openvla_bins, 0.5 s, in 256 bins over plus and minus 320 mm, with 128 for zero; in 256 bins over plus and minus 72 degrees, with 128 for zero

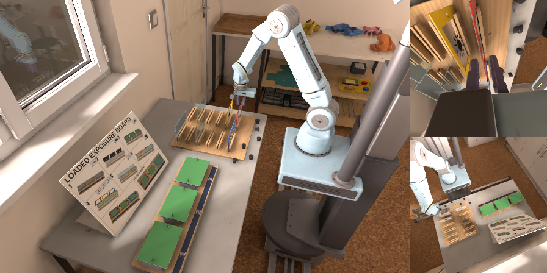R 179 -179 1407, 1 76 65, 96 18 -22, 18. Base. Camera 1665, -1 -76 -65

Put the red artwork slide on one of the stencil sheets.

128 133 132 128 128 128 64 128 128 128
